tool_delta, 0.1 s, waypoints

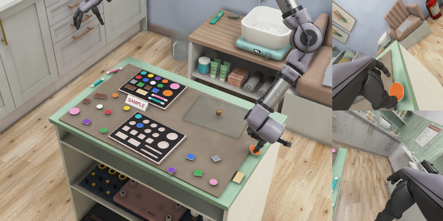R -353 1012 1794, 0 100 0, -96 0 -29, 96, tips 15 -12 123, 26 105 124, 5 106 125, -16 106 122, -40 102 103. L 352 1182 1183, -21 97 13, -23 8 -97, 33, tips 15 -13 124, 23 -80 125, 5 -43 74, -11 -40 66, -27 -38 59. Base. Camera 1222, 0 65 76, 100 0 0

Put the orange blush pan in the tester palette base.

R500500500 L502511499501500483499t500500500i500500500m500500500r500500500l500500500 B500500500
